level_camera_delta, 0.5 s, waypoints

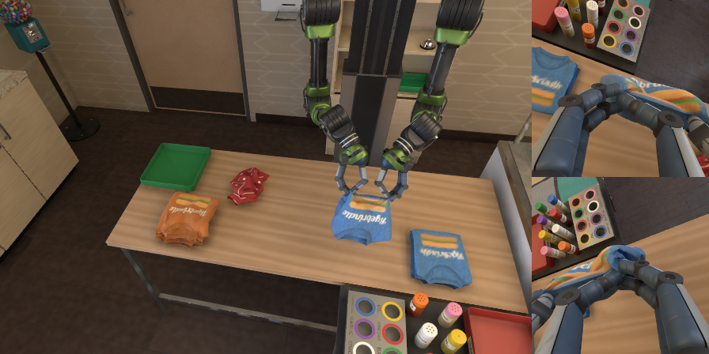R 219 880 747, -10 81 -58, -89 19 41, 0, tips 0 -5 141, 12 6 143, -12 6 144. L 336 880 720, -16 81 -56, -98 -19 0, 0, tips 0 3 141, 12 -6 144, -12 0 142. Base. Camera 1190, -4 73 68, 100 6 0

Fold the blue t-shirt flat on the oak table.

R500500500500500500500t500520488i500484492m500483491 L501499499500500500500t500480487i500518491m500512493 B501620501
